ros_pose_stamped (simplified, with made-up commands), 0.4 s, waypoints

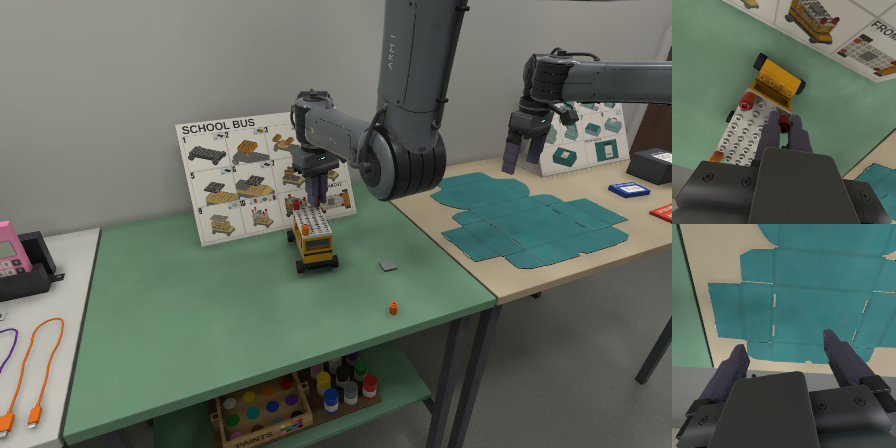R 170 -290 965, 0 0 -100, 0 -100 0, 94. L 408 143 906, 0 0 -100, 0 -100 0, 14. Base. Camera -282 600 1332, 69 -51 -51, -60 -80 0
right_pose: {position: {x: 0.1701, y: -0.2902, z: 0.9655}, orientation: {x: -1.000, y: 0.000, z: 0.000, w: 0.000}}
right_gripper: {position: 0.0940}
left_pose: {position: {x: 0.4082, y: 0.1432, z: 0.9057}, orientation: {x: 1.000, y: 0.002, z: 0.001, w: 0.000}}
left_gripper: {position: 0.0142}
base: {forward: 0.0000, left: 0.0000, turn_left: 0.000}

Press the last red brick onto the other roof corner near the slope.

right_pose: {position: {x: 0.1699, y: -0.2902, z: 0.9654}, orientation: {x: -1.000, y: 0.000, z: 0.000, w: 0.000}}
left_pose: {position: {x: 0.4080, y: 0.1438, z: 0.9067}, orientation: {x: 1.000, y: 0.002, z: 0.000, w: 0.000}}
left_gripper: {position: 0.0072}
